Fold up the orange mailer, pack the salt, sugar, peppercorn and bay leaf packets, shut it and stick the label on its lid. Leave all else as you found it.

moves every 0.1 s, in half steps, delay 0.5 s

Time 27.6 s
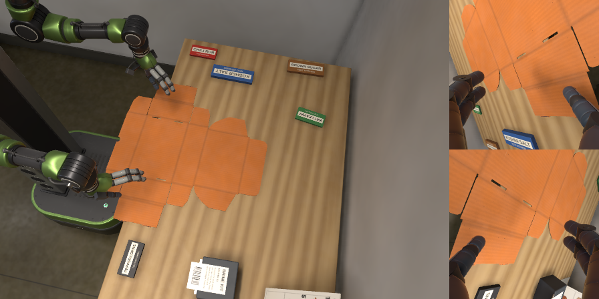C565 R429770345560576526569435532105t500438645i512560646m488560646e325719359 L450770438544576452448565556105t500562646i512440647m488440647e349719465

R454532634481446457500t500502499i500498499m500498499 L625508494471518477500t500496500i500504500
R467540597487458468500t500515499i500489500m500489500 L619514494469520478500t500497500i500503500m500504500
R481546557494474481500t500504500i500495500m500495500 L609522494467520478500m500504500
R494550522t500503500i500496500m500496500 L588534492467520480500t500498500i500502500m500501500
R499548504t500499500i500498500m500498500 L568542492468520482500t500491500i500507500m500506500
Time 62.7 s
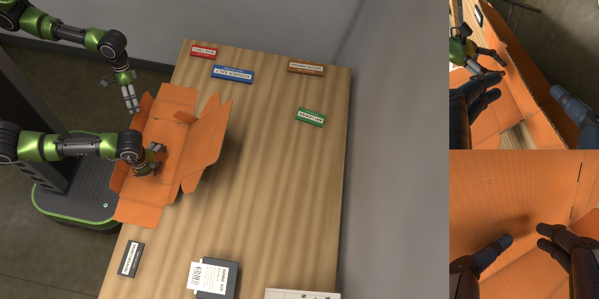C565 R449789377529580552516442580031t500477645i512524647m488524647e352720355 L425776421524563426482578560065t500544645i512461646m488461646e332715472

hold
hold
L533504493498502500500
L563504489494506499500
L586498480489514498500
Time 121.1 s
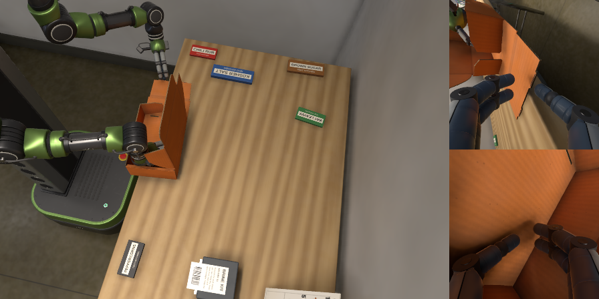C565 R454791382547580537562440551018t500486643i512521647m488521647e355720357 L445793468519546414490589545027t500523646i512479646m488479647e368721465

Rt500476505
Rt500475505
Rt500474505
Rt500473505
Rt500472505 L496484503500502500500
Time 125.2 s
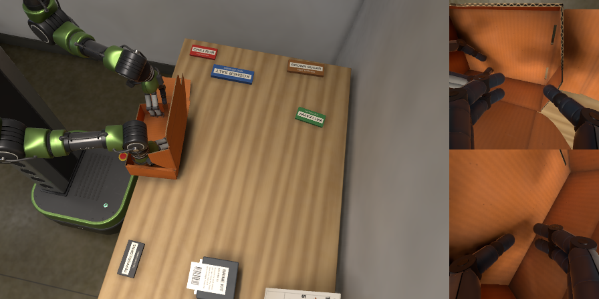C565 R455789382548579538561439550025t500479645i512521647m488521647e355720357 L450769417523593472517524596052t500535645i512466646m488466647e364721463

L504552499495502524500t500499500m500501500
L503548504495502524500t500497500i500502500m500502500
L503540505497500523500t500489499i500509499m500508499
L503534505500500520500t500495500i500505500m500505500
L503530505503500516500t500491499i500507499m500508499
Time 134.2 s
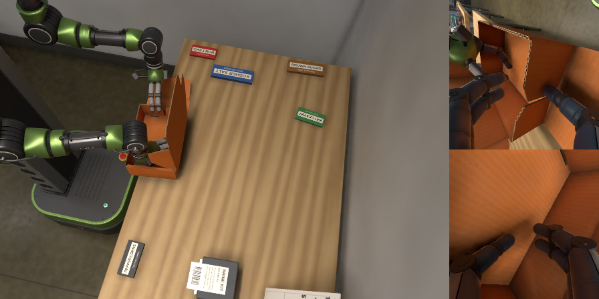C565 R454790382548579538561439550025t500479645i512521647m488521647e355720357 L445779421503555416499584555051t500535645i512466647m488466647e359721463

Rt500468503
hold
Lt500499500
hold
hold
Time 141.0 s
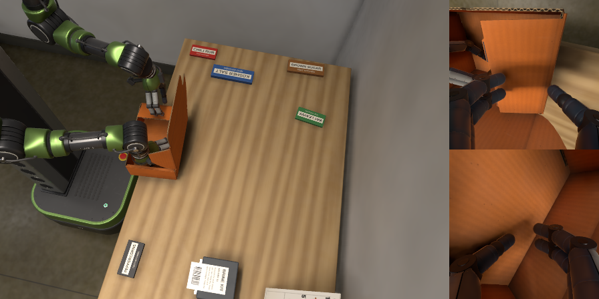C565 R455789382548579538562439550025t500479645i512521647m488521647e355720357 L450768417520592466517531593056t500540645i512466646m488467647e363721464

L501548496506498517500i500498501
L504552499499500523500i500500501
L504550501495502524500t500497501i500503501m500503500
L505544503495502524500t500497500i500504500
L503538505498500521500t500495500i500505500m500505500
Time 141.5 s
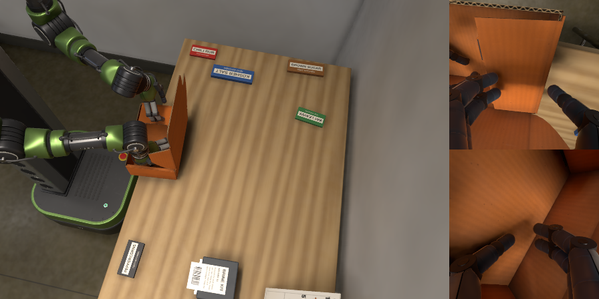C565 R455789382548579538562439550025t500479645i512521647m488521647e355720357 L450772416526596490512507599064t500540645i512457646m488461647e367721460

L503534505502500518500t500501500i500505500
L503530505505500515500t500501500i500505500m500499500
L501526506506500511500i500505500m500499500
L502522508508500509500t500499500i500501500m500501500
L502520508508500507500t500493499i500503499m500506499
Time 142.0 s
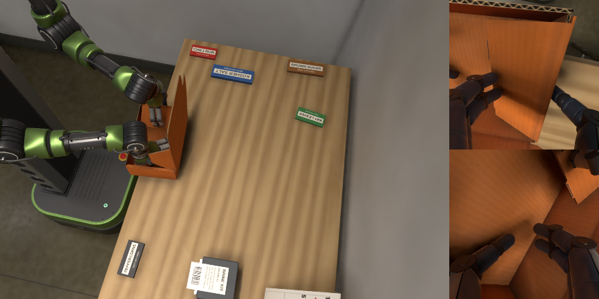C565 R455789382548579538562439550025t500479645i512521647m488521647e355720357 L450781416511599489511510599061t500539646i512458647m488463647e372720457

L501518506507500505500
L501514506507500503500i500504500m500506500
L501510506506500501500t500496500i500504500m500506500
L502508508t500496500i500504500
L502506508t500496500i500504500m500505500
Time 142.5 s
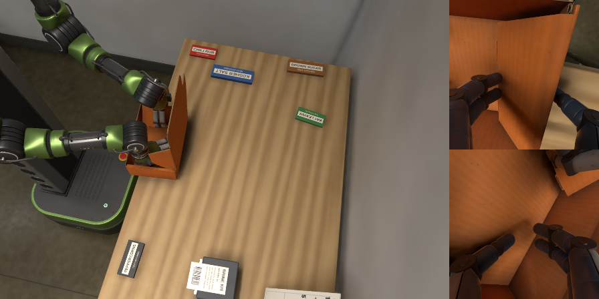C565 R455789382548579538562439550025t500479645i512521647m488521647e355720357 L450787418502600492510508599058t500539645i512463647m488464647e377719454

L502504508t500496500i500504500m500505500
L502502508t500497500i500504500m500506500
L502502508t500497500i500504500
L502500508t500497499i500504499m500506499
L502500510t500497500i500504500m500507499
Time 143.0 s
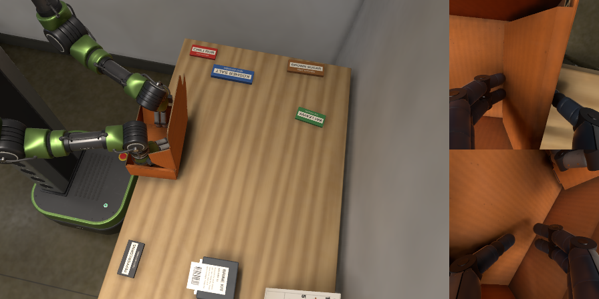C565 R455790382548579538562439550025t500479645i512521647m488521647e355720357 L450789419500600496510504599044t500530645i512468646m488469646e379719453

L502500510t500497500i500504500
L502500510t500497500i500505500m500507499
L502500508t500496499i500506499m500508499
Lt500495499i500507499m500509499
L500498502t500495499m500510498
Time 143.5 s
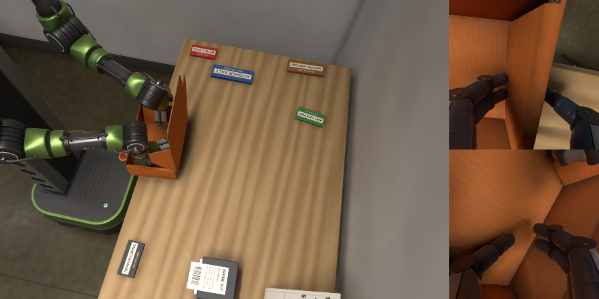C565 R455790382548579538562439550025t500479645i512521647m488521647e355720357 L450790421500600496510504599038t500526645i512471646m488471647e378719453

Lt500495499i500508498m500511498
Lt500494499i500509498m500512497
L500500502t500494499i500510498m500512497
Lt500494498i500510497m500513496
Lt500493497i500511497m500514496
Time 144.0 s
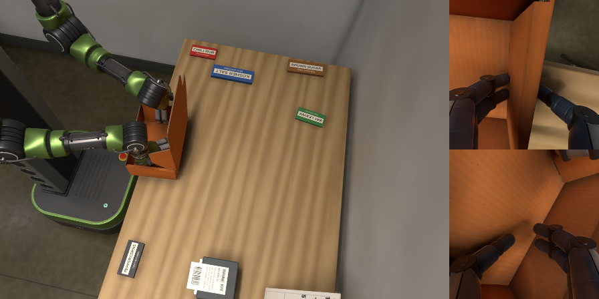C565 R455790382548579538562439550024t500479645i512521647m488521647e355720357 L450789422500600496510504599028t500520644i512475646m488475647e378719454

Lt500492497i500512497m500515496
hold
Lt500491497i500513497m500516496
Lt500490496i500513496m500516495
Li500514496m500517495
Lt500489495m500517494
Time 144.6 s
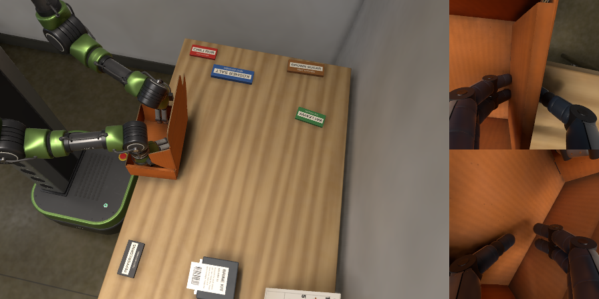C565 R455790382548579538562439550024t500479645i512521647m488521647e355720357 L450789422500600496510504599022t500516643i512477646m488477647e378719454

Lt500488495i500515495m500518494
hold
Lt500487494i500516494m500519493
hold
L500500502492500502500t500485493i500517494m500520493
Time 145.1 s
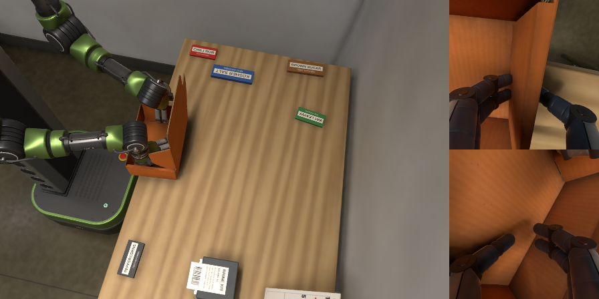C565 R455790382548579538562439550024t500479645i512521647m488521647e355720357 L450789422500600496510504599021t500516643i512478646m488478647e378719454

L500498502482500504500t500484493i500516495
L500496502474500503500
L500496502470500502500t500483493i500513496m500516494
L500494500470500502500t500482492i500512496m500515494
L500494500472500502500t500482492i500512496m500514495
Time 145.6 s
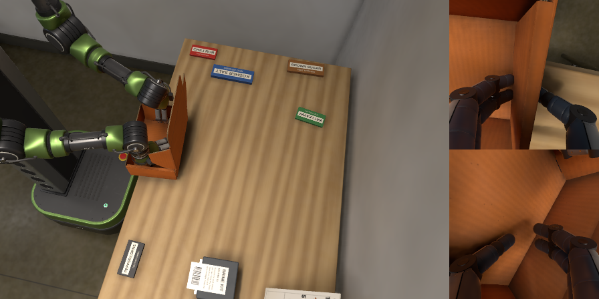C565 R455790382548579538562439550025t500479645i512521647m488521647e355720357 L450789422500600496510504599017t500515642i512481645m488481646e378719454

L500494498474500503500t500481491i500510496m500513495
L502494498476500503500t500480490i500511495m500514494
L502494498476500503500t500479489i500513494m500515493
L501492496480500500500t500479489i500514494m500516493
L501492496485500499500t500478488m500517492
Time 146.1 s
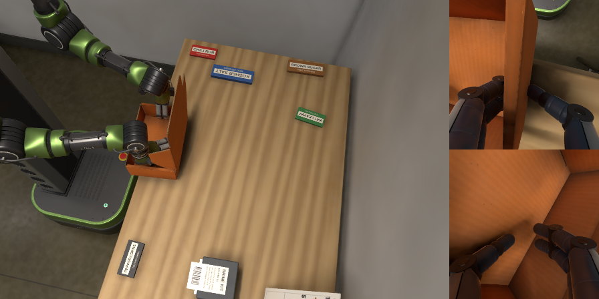C565 R455789382547580538562439550025t500479645i512521647m488521647e355720357 L450790423498598478510522597004t500511641i512490644m488490644e375720457

L501492494496500499500i500516493m500518491
L502496491510500498500
L502496489526500497500
L501498487536500497500
L501500487542500495500
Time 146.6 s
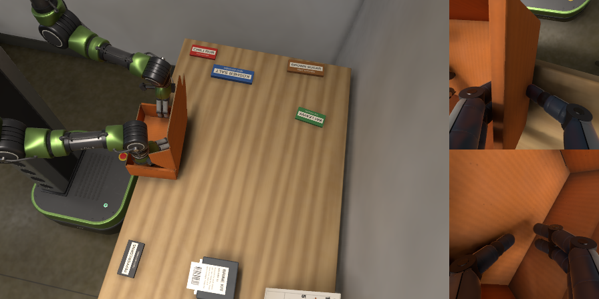C565 R455789382547580538562439550025t500479645i512521647m488521647e355720357 L450789423496593464509537593003t500510641i512489645m488489645e372720460

L502502489542500495500
L502502491540500496500
L503504493528500496500
L503506493
hold
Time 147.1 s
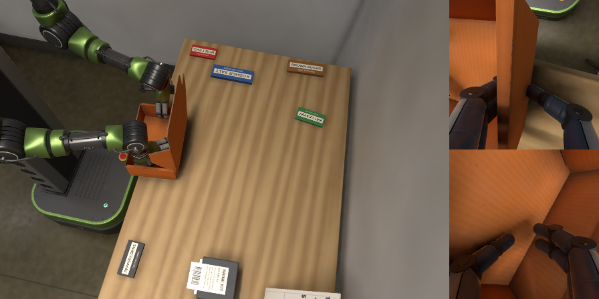C565 R455789382547580538562439550025t500479645i512521647m488521647e355720357 L450790423497597475510525596003t500510641i512490645m488490645e373720458

hold
Lt500477487i500514494m500516493
hold
hold
L504508497
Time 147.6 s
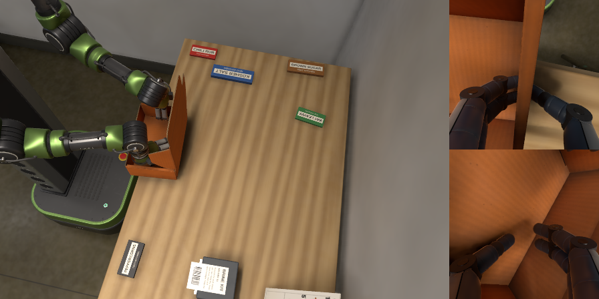C565 R455789382548579538561439550025t500479645i512521647m488521647e355720357 L450790423500600496510504599003t500511642i512490644m488490645e378719454

L504512497
L502516498
L502522498
L501526496
L503528495t500478488i500516492m500519491
Rt500466502
L501526496
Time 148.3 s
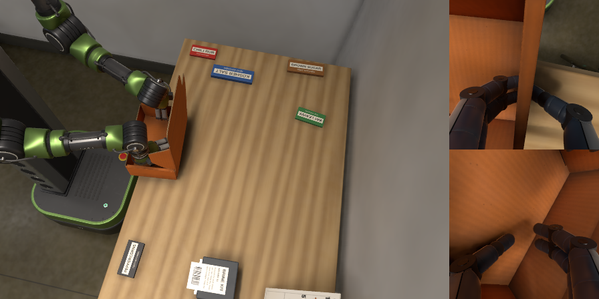C565 R455789382548579538561439550025t500479645i512521647m488521647e355720357 L450790423500600496510504599003t500510642i512490644m488490645e378719454

hold
hold
hold
L502520498t500489495i500508497m500510496
L502512498t500500501i500501500m500501500
